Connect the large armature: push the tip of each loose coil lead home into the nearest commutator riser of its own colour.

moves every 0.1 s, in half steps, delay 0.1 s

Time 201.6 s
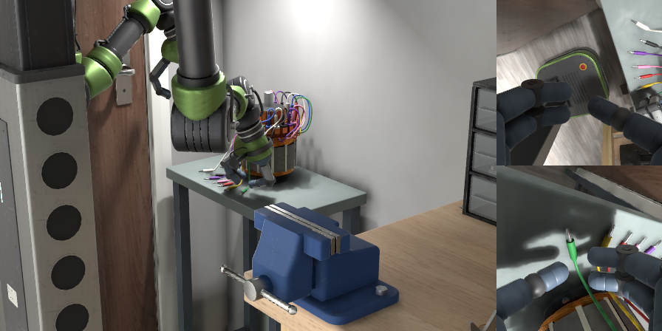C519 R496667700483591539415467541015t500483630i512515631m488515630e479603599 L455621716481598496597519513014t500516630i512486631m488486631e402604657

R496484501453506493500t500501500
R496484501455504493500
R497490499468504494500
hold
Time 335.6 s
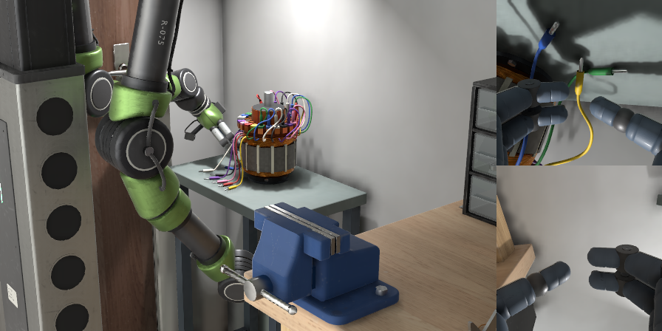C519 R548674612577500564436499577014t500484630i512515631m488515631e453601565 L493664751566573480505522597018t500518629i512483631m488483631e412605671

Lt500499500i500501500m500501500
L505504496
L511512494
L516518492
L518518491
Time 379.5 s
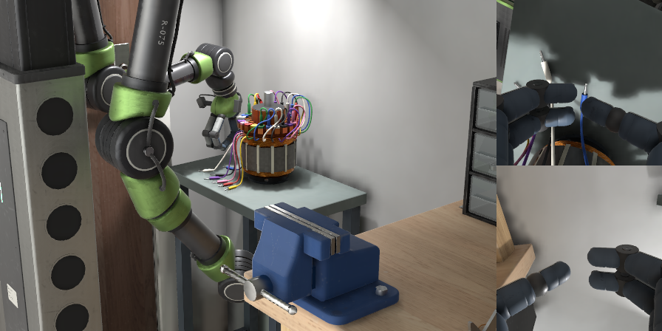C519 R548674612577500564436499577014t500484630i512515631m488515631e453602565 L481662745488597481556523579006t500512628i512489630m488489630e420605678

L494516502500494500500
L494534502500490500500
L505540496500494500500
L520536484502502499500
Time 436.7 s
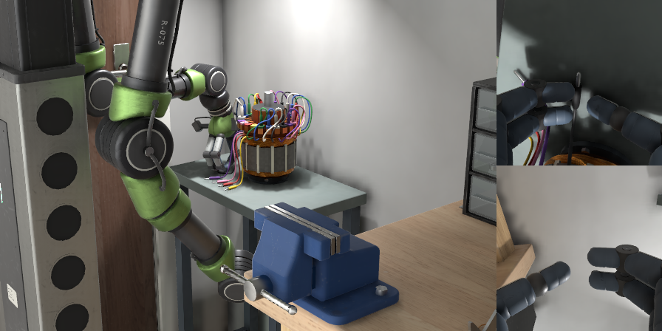C519 R548674612577500564436499577014t500484630i512515631m488515631e453602565 L483672733498597474552523582011t500515630i512488630m488488631e414605672

L502504493513504506500t500500501
hold
L499504498
hold
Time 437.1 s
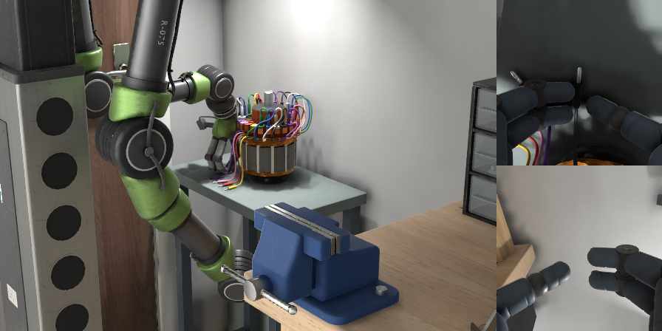C519 R548673612577500564436499577014t500484630i512515631m488515631e453601565 L483672732492598485553517583010t500515630i512488630m488488631e413605670

Lt500501500
Lt500501500
L499502496
L500500494
L500498494499498498500t500500501
L500498494
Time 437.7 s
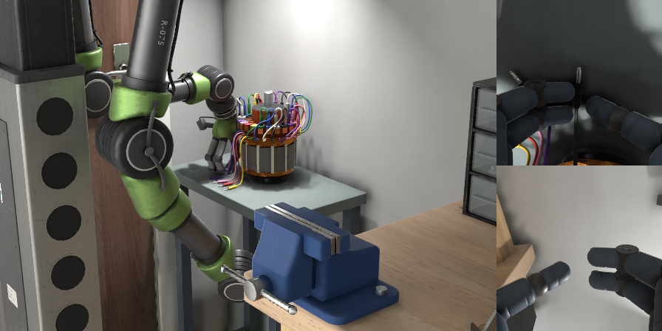C519 R548674612577500564436499577014t500484630i512515631m488515631e453602565 L484672732492598485554517583010t500514630i512488630m488488631e413605670

L499500496
hold
L499502498t500500499
Lt500494499i500505500m500505500
hold
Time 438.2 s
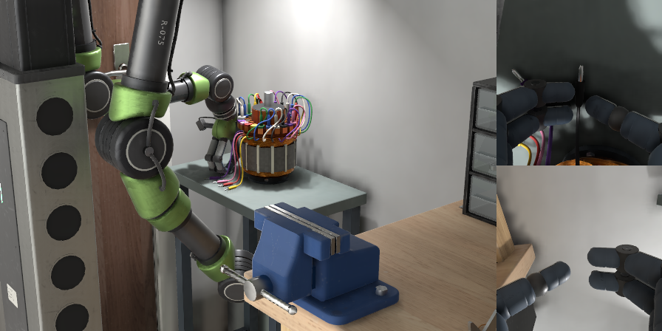C519 R548673612577500564436499577014t500484630i512515631m488515631e453601565 L484672732493599484553517583009t500514630i512488630m488488631e413605670

Lt500495500i500505500m500505500
Lt500495500i500505500m500505500
Lt500499499i500501499m500501499
Lt500496498i500503498m500504498
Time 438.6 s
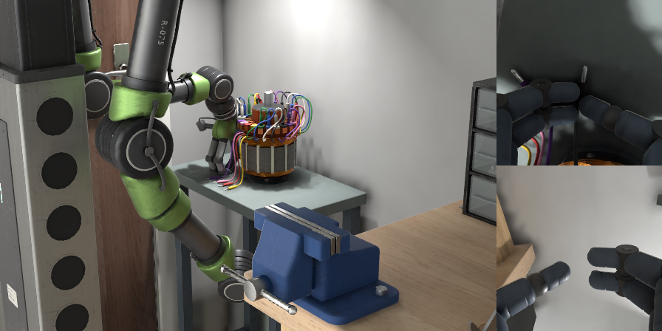C519 R548674612577500564436499577014t500484630i512515631m488515631e453601565 L484673731493599484553517583000t500508630i512492631m488492632e413605670

Li500504498
Lt500496498
hold
hold
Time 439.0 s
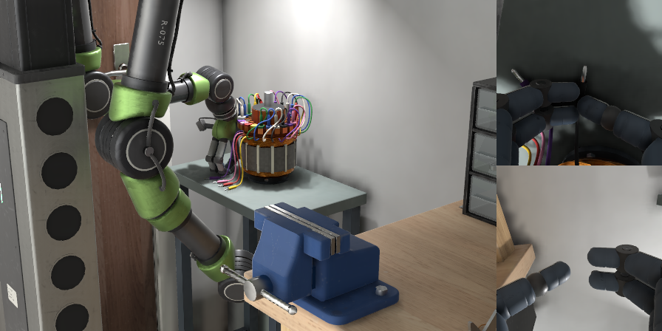C519 R548674612577500564436499577014t500484630i512515631m488515631e453601565 L484673731493599484553517583000t500507629i512491631m488493631e413605670

hold
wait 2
L500496500
L498492501
L496482501
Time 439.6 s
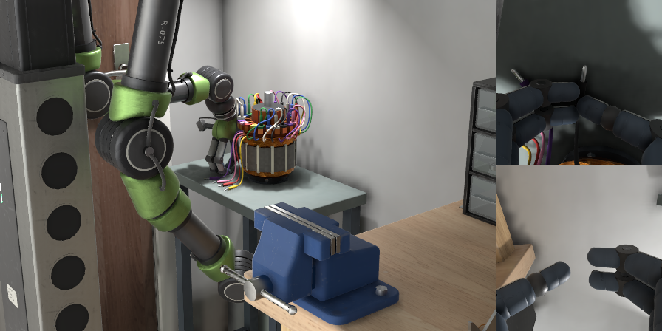C519 R548674612577500564436499577014t500484630i512515631m488515631e453602565 L484672731493599484553517583000t500507629i512491631m488493631e413605670

L494476502
L494480500t500496498i500505497m500504497
L496488499
Lt500495497i500506497m500505497
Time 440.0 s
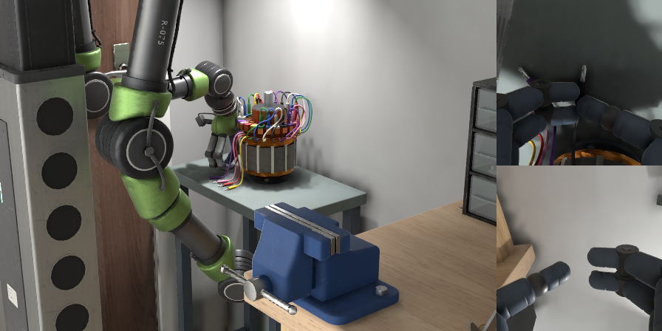C519 R548674612577500564436499577014t500484630i512515631m488515631e453601565 L483669732493599484553517583000t500507629i512491632m488493631e412605670

hold
Lt500494496i500507496m500506496
hold
hold
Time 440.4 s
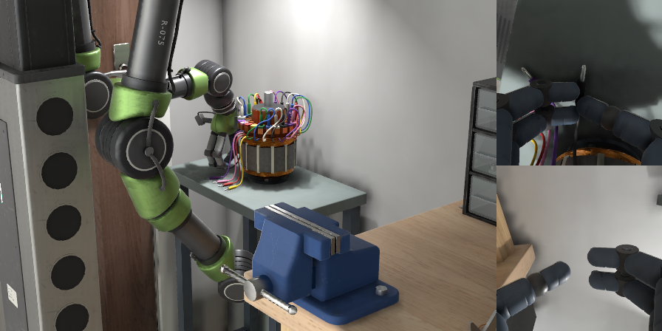C519 R548674612577500564436499577014t500484630i512515631m488515631e453601565 L483669732493599484553517583000t500507629i512491632m488494631e412605670

L492492496511490494500t500492495i500508495m500506496
L487484492526476484500
L479476488537466474500i500509495m500507496
L476470485542462468500t500491494m500508495
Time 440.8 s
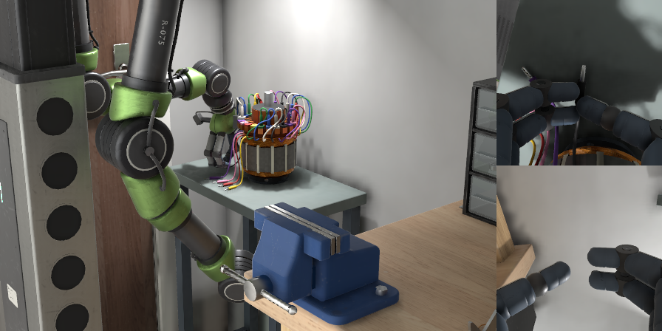C519 R548674612577500564436499577014t500484630i512515631m488515631e453601565 L483668732495599487551514585000t500507629i512491632m488494631e409605667

L473466484542466462500
L475464483540470458500t500490493i500510494
L477460483538476452500
L479456482537484449500t500489492i500511493m500509494
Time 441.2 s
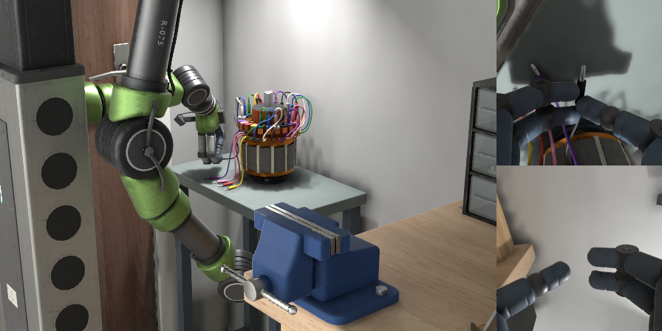C519 R548673612577500564436499577014t500484630i512515631m488515631e453602565 L478663730517597516528480594000t500507629i512491632m488494631e393603656

L483450481534492446500
L486444479529498443500
L493438479519502440500t500488491i500512492m500510493
L498432482510504437500
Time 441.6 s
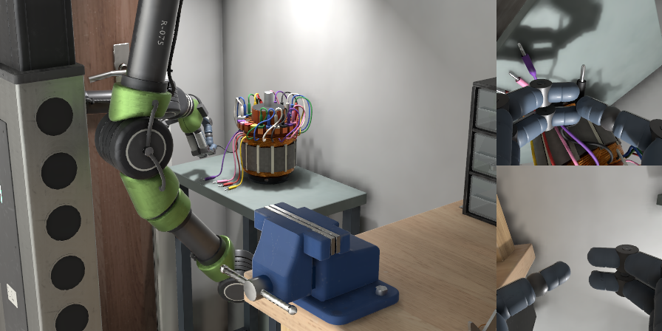C519 R548673612577500564436499577014t500484630i512515631m488515631e453602565 L476654727544582536511455589000t500507628i512491632m488494631e377597648

L505432483499504437500
L512434485488502436500t500487490i500513491m500511492
L521438486480502437500
L526444491474502439500t500486489i500514491
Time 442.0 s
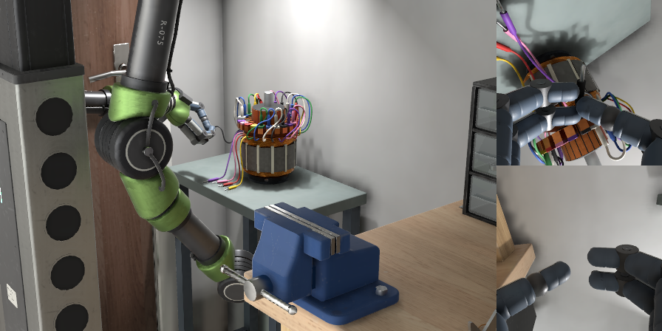C519 R548673612577500564436500577014t500484630i512515631m488515631e453602565 L476643725568563537497451587000t500507628i512491632m488495631e372592639

L532448495470502440500
L537450502469500441500t500485489i500515491m500512492
L541456509470498440500
L545462514473496442500t500484488i500516490m500513491
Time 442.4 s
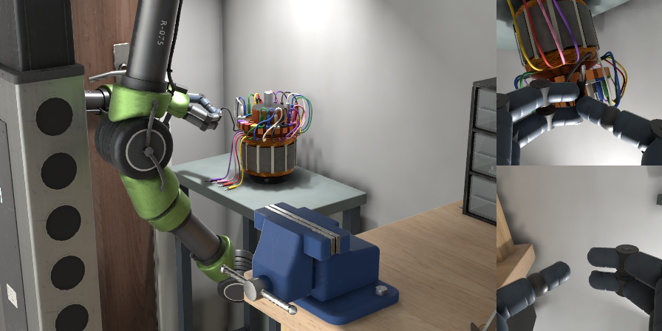C519 R548673612577500564436499577014t500484630i512515631m488515631e453602565 L481633723587540529484469594000t500506628i512491632m488495631e375592636

L550474514475498441500
L553484507476500443500t500483486i500516489
L541494502482502455500
L523496500
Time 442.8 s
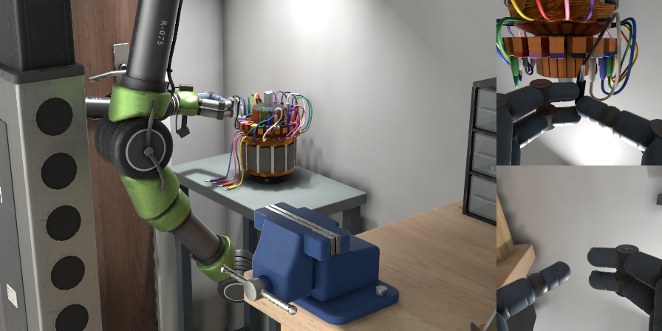C519 R548673612577500564436499577014t500484630i512515631m488515631e453601565 L491627725596509525475494597000t500506628i512491632m488495631e379595641

hold
hold
hold
L503502501499500498500
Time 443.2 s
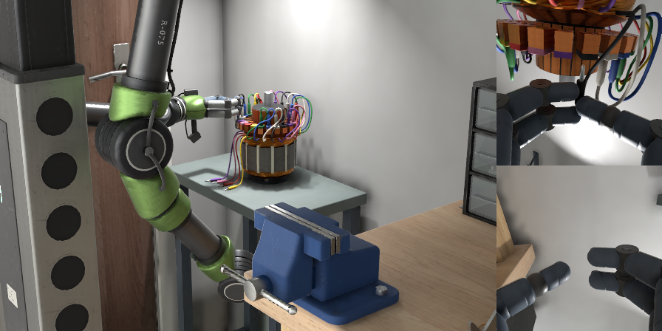C519 R548673612577500564436499577014t500484630i512515631m488515631e453601565 L494626725597499524476501597000t500506628i512491632m488495630e380597644

L505506502501500497500
hold
L503504501
L500506500
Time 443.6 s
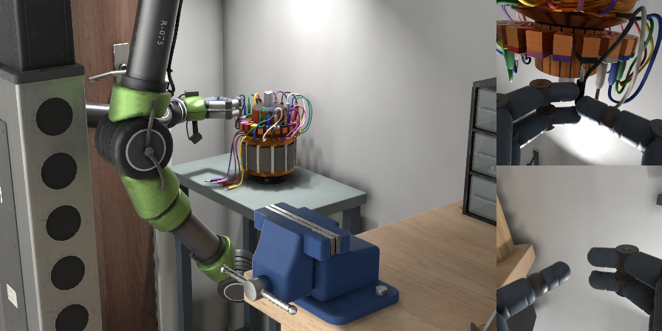C519 R548673612577500564436499577014t500484630i512515631m488515631e453602565 L494627725597498524476501597000t500506628i512491632m488495630e381597645

L500508500
L498512501
L500512500
hold
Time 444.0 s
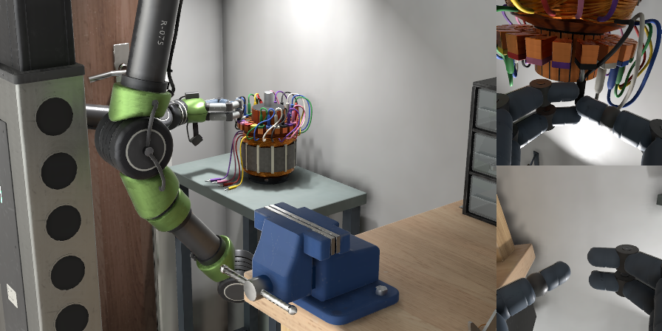C519 R548673612577500564436499577014t500484630i512515631m488515631e453601565 L494628725597498524476501597000t500506628i512491632m488495630e381597645

L499508498500500500500
hold
hold
hold
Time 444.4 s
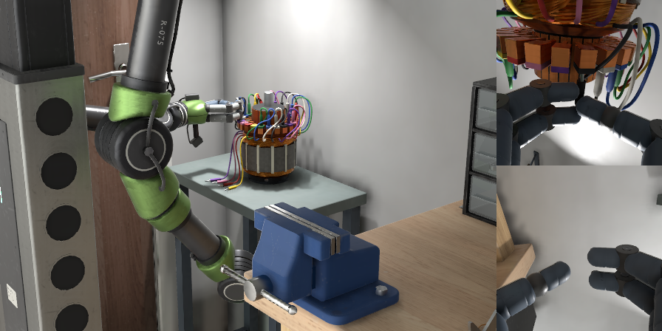C519 R548673612577500564436499577014t500484630i512515631m488515631e453601565 L494628725597497524476501597000t500506628i512491632m488495630e382598646

L497512499t500480483i500519487m500516488
L497518499t500479481i500521485m500517487
L497526499m500518487
L497528497
Lt500478480
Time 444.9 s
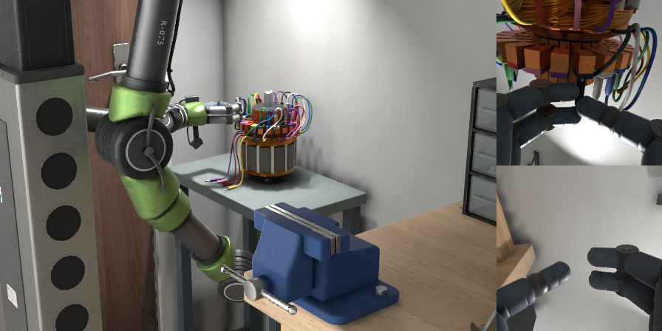C519 R548673612577500564436499577014t500484630i512515631m488515631e453601565 L494630726597497524476501597000t500506628i512491632m488495630e382598646

L497524499
hold
hold
hold
L497520497
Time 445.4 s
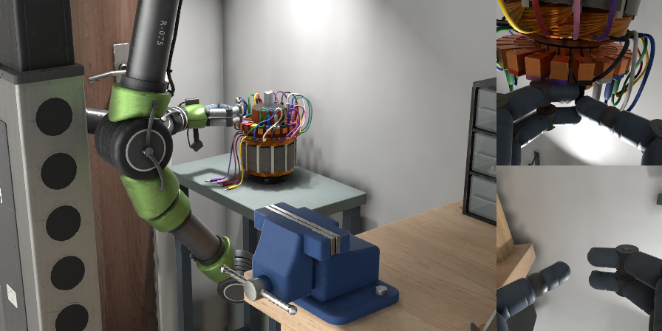C519 R548673612577500564436499577014t500484630i512515631m488515631e453601565 L494631726597496525475501597000t500506628i512491632m488495630e383598646

hold
L497522499
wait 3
L497510497
L497500497m500517487
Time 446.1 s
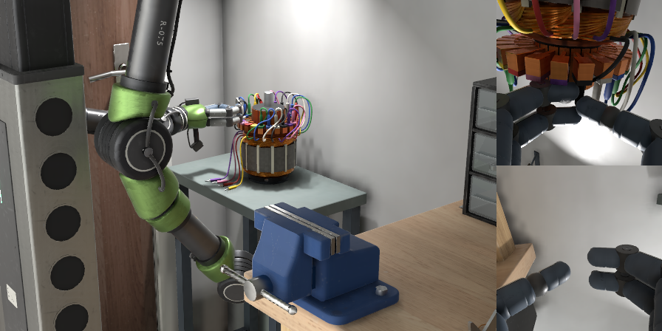C519 R548673612577500564436499577014t500484630i512515631m488515631e453601565 L494631726597496524476501597000t500506628i512491632m488495630e383598646

L497498497t500485487i500515489m500511491
L495498498t500498496i500503495m500499497
L487500494500498500500t500508501i500495499m500491500
L476500492t500510502i500493499m500490501
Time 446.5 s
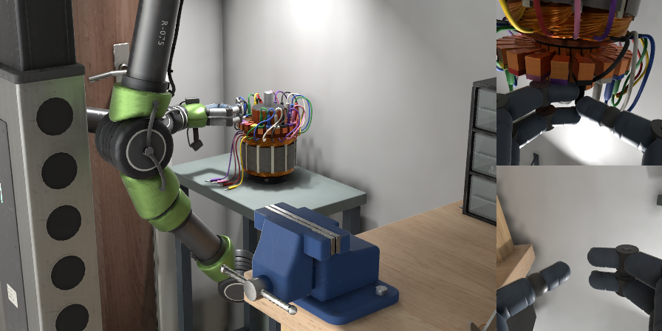C519 R548674612577500564436500577014t500484630i512515631m488515631e453602565 L494631726597498524476501597000t500507628i512491631m488495630e382598646

L464496487500494500500t500510502m500491501
L460492489t500505501m500496500
L469492492t500501500i500499500m500499500
L483496495500498500500
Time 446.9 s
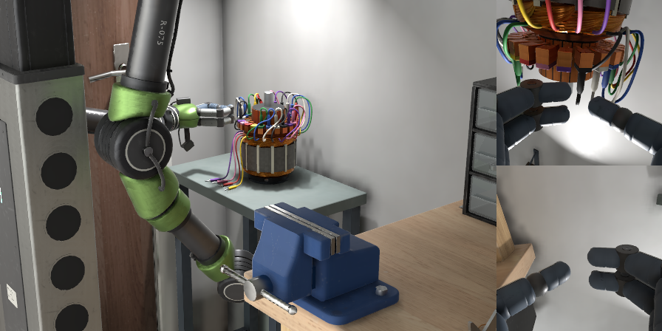C519 R548673612577500564436499577014t500484630i512515631m488515631e453601565 L488630724596498527473501596015t500517629i512485631m488485630e379596643

hold
hold
hold
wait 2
L494520500512492521500
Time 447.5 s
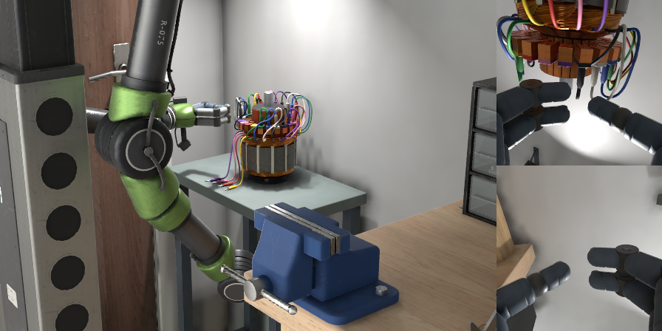C519 R548673612577500564436499577014t500484630i512515631m488515631e453601565 L487630723596498527473501596014t500516629i512485631m488485630e378595641

L487540498524484543500
L483556500524480562500
L481562500515480567500
L484560502501480570500
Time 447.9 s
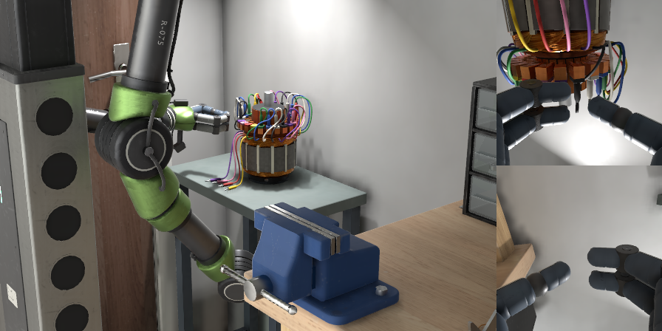C519 R548673612577500564436499577014t500484630i512515631m488515631e453601565 L486634723594509533468489594014t500516629i512485631m488485630e374594644

L485560501491482569500
L490556501478484569500
L491554499470486570500
L493550498461490569500
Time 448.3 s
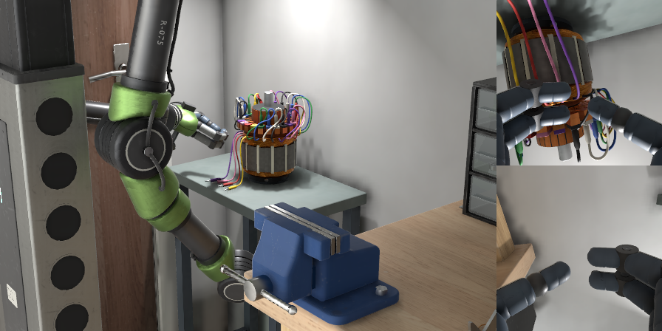C519 R548673612577500564436500577014t500484630i512515631m488515631e453601565 L483646724576548544465474590014t500516629i512485631m488485630e372595651

L493546498456494567500
L494544500451500564500
L492540501447504561500
L492538501443508556500
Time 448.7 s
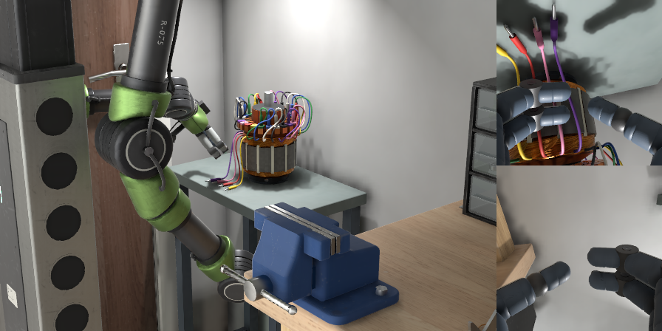C519 R548673612577500564436499577014t500484630i512515631m488515631e453601565 L481655724548582531469483594014t500516629i512485631m488485630e382600655

L492536503442512552500
L492536503440518547500
L493530505441520542500
L492520503457514528500
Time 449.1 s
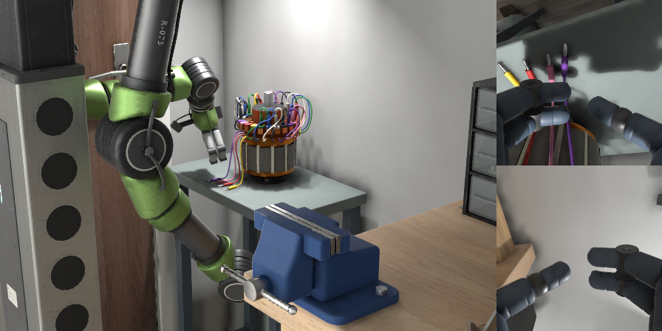C519 R548673612577500564436499577014t500484630i512515631m488515631e453601565 L479662724522597502476503597014t500516629i512485631m488485630e400604661

L496508501477508514500
hold
hold
hold
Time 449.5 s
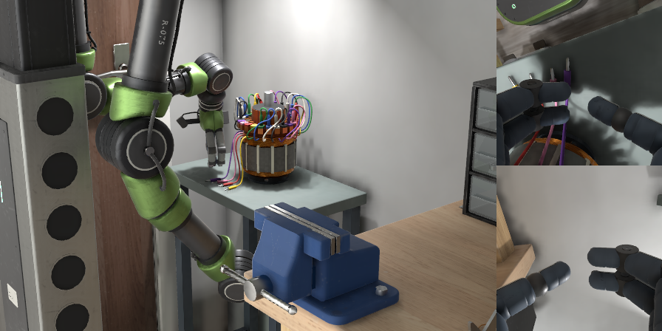C519 R548674612577500564436499577014t500484630i512515631m488515631e453601565 L478665724506597478482523596014t500516629i512485631m488485630e409605667

L501506491501496491500t500498500i500503500m500502500
L504514482501494485500t500496498i500503499m500503499
L506520475501492478500t500498500i500502500m500502500
L508520474500492477500t500495497i500504498m500504498
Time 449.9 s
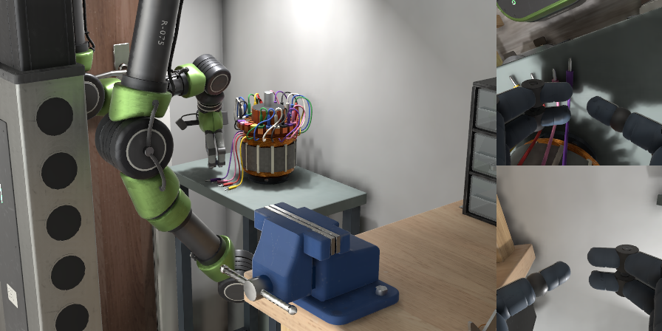C519 R548674612577500564436499577014t500484630i512515631m488515631e453601565 L478666723508597478481523595012t500515629i512486630m488486630e407605666

L506522481500494483500t500501501i500500501m500500501
L502524489i500500501
L501522497t500502502i500499501m500499501
L500516500
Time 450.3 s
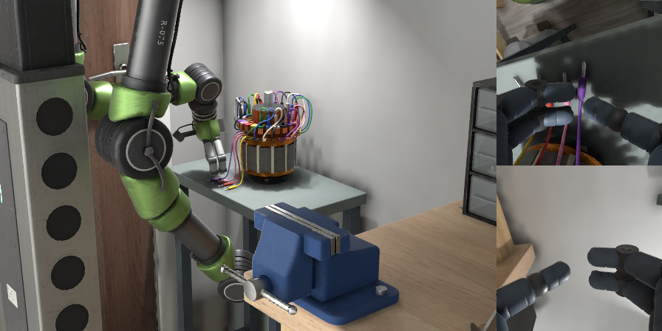C519 R548673612577500564436499577014t500484630i512515631m488515631e453601565 L480670719521596479480525595008t500513628i512488630m488488630e403605663

L500508500
hold
L497500499
hold
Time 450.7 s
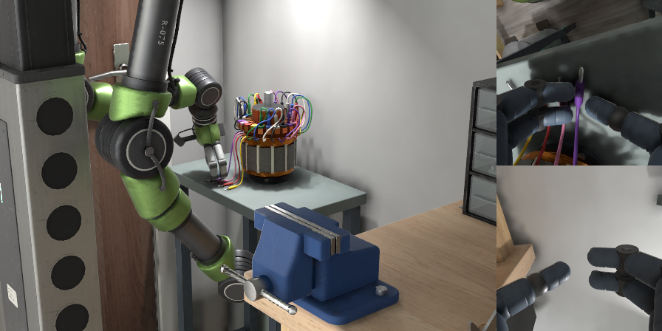C519 R548674612577500564436499577014t500484630i512515631m488515631e453601565 L480672719521596479480525595009t500514629i512488631m488488631e403605663

hold
L498500505499502503500
L495500510499504504500
L496500514501508510500
L498500513505510513500
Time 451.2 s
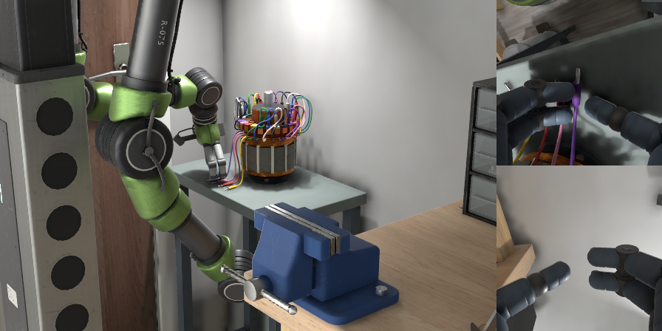C519 R548673612577500564436499577014t500484630i512515631m488515631e453601565 L479672720519596478481525595009t500513629i512488631m488488631e404605663

L500500511506510517500
L500500506507510519500
L501500502505508515500
L499500498503504509500
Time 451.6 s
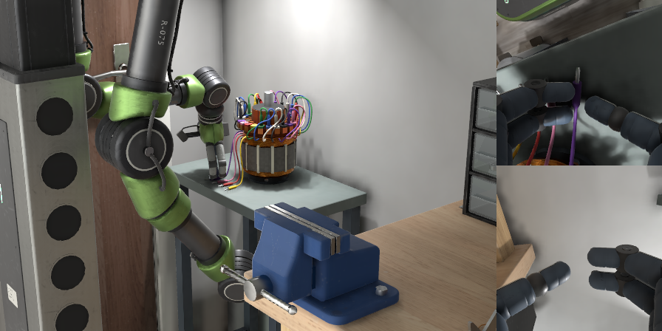C519 R548674612577500564436499577014t500484630i512515631m488515631e453602565 L479672722508598481484520597009t500513629i512488631m488488631e407605666

L499500496
hold
hold
hold
L502500499
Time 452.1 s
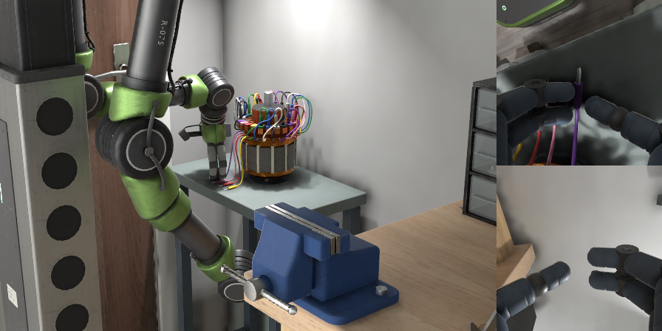C519 R548674612577500564436499577014t500484630i512515631m488515631e453601565 L479672722505598482485519597009t500513629i512488631m488488631e408605667

L504500499
hold
hold
hold
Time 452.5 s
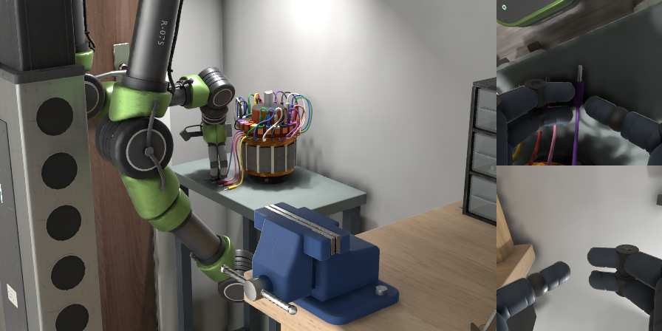C519 R548674612577500564436499577014t500484630i512515631m488515631e453601565 L480672722505598482485519597009t500513629i512488631m488488631e408605667

Lt500495500i500505500m500505500
hold
Lt500495500i500505500m500505500
Lt500495500i500505500m500505500
Lt500499499i500501499m500501499
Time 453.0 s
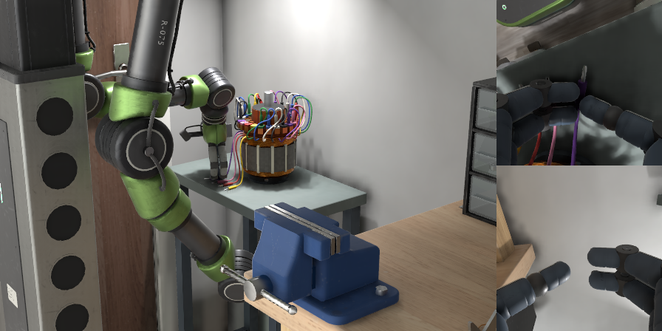C519 R548674612577500564436499577014t500484630i512515631m488515631e453602565 L480672722505598482485519597000t500509629i512492631m488492631e408605667

Lt500498498i500503498m500502498
Lt500497498i500504498m500503498
hold
Lm500502499
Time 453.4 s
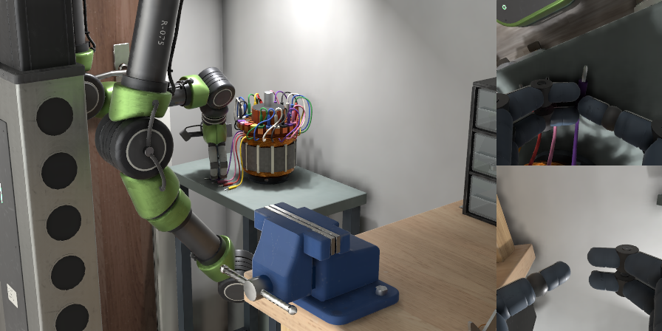C519 R548674612577500564436499577014t500484630i512515631m488515631e453602565 L480672722505598482485519597000t500507629i512492631m488494630e408605667

hold
Lt500496498i500505497m500503498
Lt500495498m500504498
Lt500495497i500506497
Lt500494497m500505498
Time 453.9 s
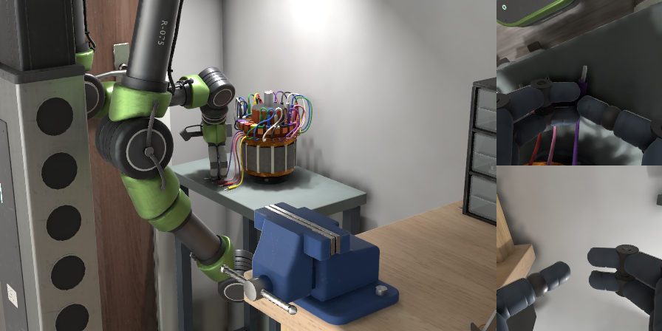C519 R548674612577500564436499577014t500484630i512515631m488515631e453602565 L480672722505598482485519597000t500507629i512492632m488494631e408605667

Li500507496m500505497
Lt500493496
hold
Lt500492495i500508495m500506496
L499498498
L499494498
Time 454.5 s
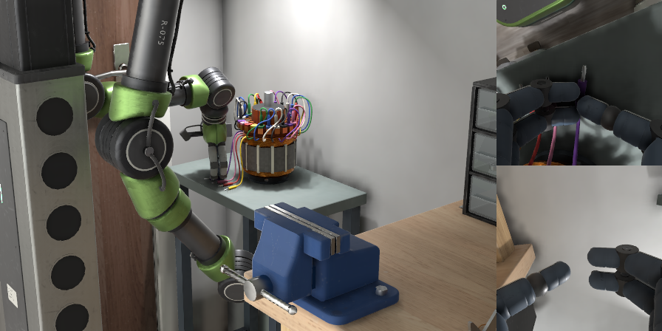C519 R548674612577500564436499577014t500484630i512515631m488515631e453602565 L480672722505598482485519597000t500507629i512492632m488494631e408605667

L499488498t500491494i500510495m500507496
L498478501
L498478501
Lt500489493i500511493m500508495
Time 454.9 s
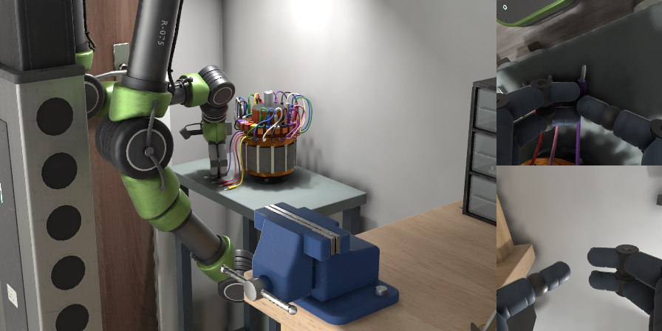C519 R548674612577500564436499577014t500484630i512515631m488515631e453602565 L480671722505598482485519597000t500507629i512492632m488495631e408605667

L499494498
hold
L499498498t500488491i500512492m500509494
hold
L496492495506494494500
